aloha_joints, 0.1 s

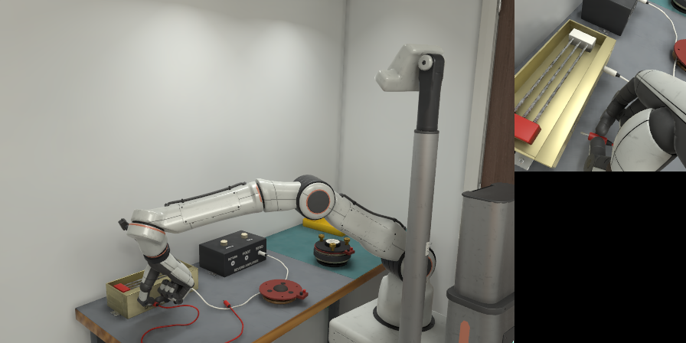R joints -66 50 52 -60 111 120, 449 592 884, 24 27 -93, 17 -96 -24, 0, tips 27 52 155, 27 77 157, 9 65 88, -14 62 79, -32 59 72. Torso joints 415. Camera -605 1065 1489, 77 -60 -20, -62 -79 1
[-1.155, 0.869, 0.916, -1.048, 1.929, 2.094, 0.00, 0.027, 0.052, 0.155, 0.027, 0.077, 0.157, 0.009, 0.065, 0.088, -0.014, 0.062, 0.079, -0.032, 0.059, 0.072, 0.415]

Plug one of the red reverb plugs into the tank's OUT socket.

[-1.154, 0.867, 0.919, -1.047, 1.927, 2.093, 0.00, 0.029, 0.067, 0.147, 0.029, 0.064, 0.150, 0.009, 0.065, 0.088, -0.014, 0.062, 0.079, -0.031, 0.060, 0.071, 0.415]
